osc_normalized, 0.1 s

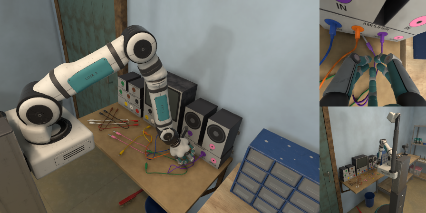R 583 -255 60, 50 -27 -82, -67 -72 -17, 21, tips 0 -18 147, 17 -6 147, 11 15 147, -11 15 146, -17 -6 147. Base. Camera -96 -623 853, 63 55 -55, 69 -72 7

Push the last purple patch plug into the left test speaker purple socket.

[0.003, -0.017, -0.039, 0.000, 0.000, 0.000, 0.74, 0.000, 0.000, 0.000, 0.000, 0.000, 0.000, 0.000, 0.000, 0.000, 0.000, 0.000, 0.000, 0.000, 0.000, 0.000, 0.000, 0.000, 0.000]
